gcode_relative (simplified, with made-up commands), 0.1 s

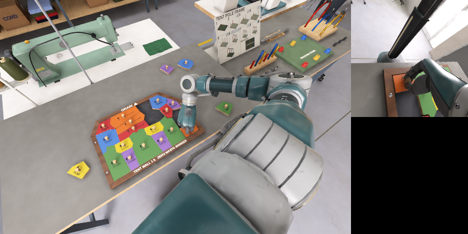R 291 -330 34, 0 0 -100, -62 78 0, 3, tips 14 37 124, 25 55 126, 6 54 125, -10 43 56, -22 42 51. Base. Head -44 59. Camera 100 -53 696, 36 -35 -86, -70 -72 0

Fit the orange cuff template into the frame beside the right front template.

G91 G1 X-0.7 Y0.8 Z-0.7 A0.0 B0.0 C0.0 S0.6
